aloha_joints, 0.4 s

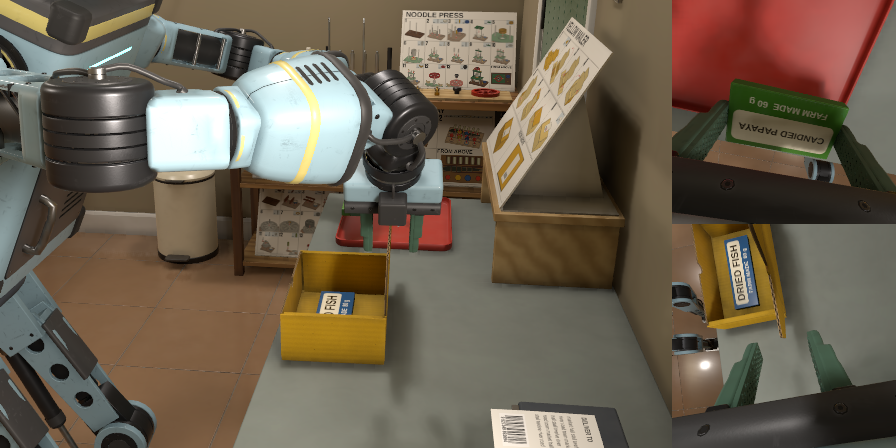R joints 119 43 -97 84 117 -70 -57, 569 -180 217, -2 47 -88, 100 5 0, 45. L joints 82 62 -68 100 75 -85 37, 481 376 71, -1 -1 -100, 2 -100 1, 99. Torso joints 427. Base. Camera 608 -1147 610, -10 93 -36, 99 11 1
[1.432, 1.076, -1.193, 1.738, 1.304, -1.490, 0.640, 0.90, 2.074, 0.744, -1.693, 1.462, 2.038, -1.220, -0.998, 0.41, 0.427, 0.000, 0.000, 0.000]

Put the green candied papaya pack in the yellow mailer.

[1.495, 0.909, -1.220, 1.852, 1.274, -1.599, 0.902, 0.88, 2.075, 0.745, -1.692, 1.462, 2.039, -1.221, -0.998, 0.41, 0.427, 0.000, 0.000, 0.000]
